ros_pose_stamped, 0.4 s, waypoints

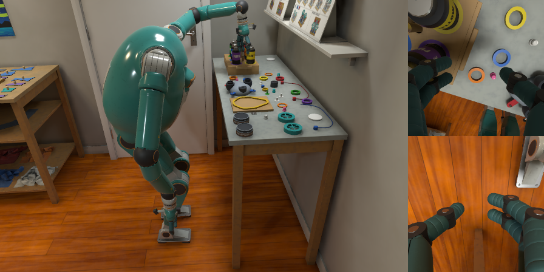R 41 -310 314, -1 -1 -100, -1 100 -1, 30, tips 0 -24 145, 12 23 147, -12 23 147. L 486 401 983, 9 2 -100, 32 -95 1, 61, tips 0 40 145, 12 -38 147, -12 -39 146. Base. Camera 211 -1323 1435, 1 86 -51, 100 -3 -4
right_pose: {position: {x: 0.0413, y: -0.3103, z: 0.3135}, orientation: {x: 0.003, y: -1.000, z: 0.005, w: 0.005}}
right_gripper: {position: 0.0295}
right_thumb: {thumb_x: 0.0000, thumb_y: -0.0240, thumb_z: 0.1455}
right_index: {index_x: 0.0115, index_y: 0.0226, index_z: 0.1466}
right_middle: {middle_x: -0.0115, middle_y: 0.0226, middle_z: 0.1466}
left_pose: {position: {x: 0.4859, y: 0.4011, z: 0.9828}, orientation: {x: -0.985, y: -0.164, z: -0.048, w: 0.002}}
left_gripper: {position: 0.0610}
left_thumb: {thumb_x: 0.0000, thumb_y: 0.0395, thumb_z: 0.1452}
left_index: {index_x: 0.0115, index_y: -0.0385, index_z: 0.1466}
left_middle: {middle_x: -0.0115, middle_y: -0.0387, middle_z: 0.1464}
base: {forward: 0.0000, left: 0.0000, turn_left: 0.000}

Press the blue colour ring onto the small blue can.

right_pose: {position: {x: 0.0414, y: -0.3102, z: 0.3136}, orientation: {x: 0.003, y: -1.000, z: 0.005, w: 0.005}}
right_gripper: {position: 0.0292}
right_thumb: {thumb_x: 0.0000, thumb_y: -0.0237, thumb_z: 0.1457}
right_index: {index_x: 0.0115, index_y: 0.0226, index_z: 0.1471}
right_middle: {middle_x: -0.0115, middle_y: 0.0226, middle_z: 0.1471}
left_pose: {position: {x: 0.4884, y: 0.3392, z: 0.8925}, orientation: {x: -0.999, y: -0.031, z: -0.013, w: -0.002}}
left_gripper: {position: 0.0613}
left_thumb: {thumb_x: 0.0000, thumb_y: 0.0397, thumb_z: 0.1452}
left_index: {index_x: 0.0115, index_y: -0.0384, index_z: 0.1466}
left_middle: {middle_x: -0.0115, middle_y: -0.0391, middle_z: 0.1464}
base: {forward: -0.0001, left: 0.0001, turn_left: 0.000}
